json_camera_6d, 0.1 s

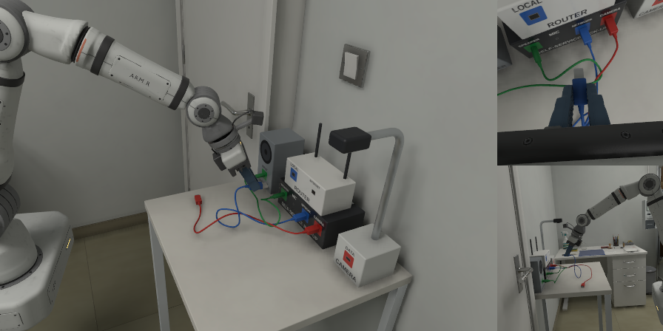R 12 41 881, 47 73 50, 16 48 -86, 16. Camera 605, 4 -87 -48
{"arm": {"position": [0.012, 0.041, 0.881], "rotation": [0.867, -0.488, -0.106, 0.165, 0.480, -0.861], "gripper": 0.016}}

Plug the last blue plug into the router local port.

{"arm": {"position": [0.025, 0.028, 0.905], "rotation": [0.832, -0.555, 0.014, 0.325, 0.466, -0.823], "gripper": 0.000}}
